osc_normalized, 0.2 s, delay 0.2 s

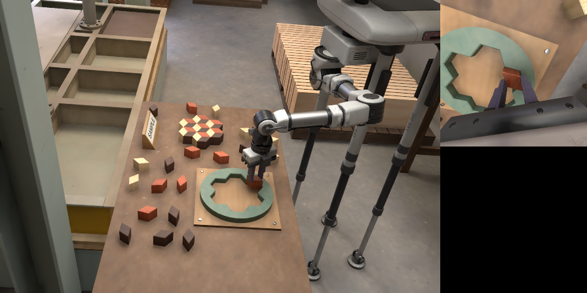R 641 335 63, 0 1 -100, -97 -23 0, 30. Base. Camera 1164 1357 1020, -28 -75 -59, -95 29 9

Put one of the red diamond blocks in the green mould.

[0.005, 0.003, -0.011, 0.000, 0.000, 0.000, 0.28, 0.000, 0.000, 0.000]
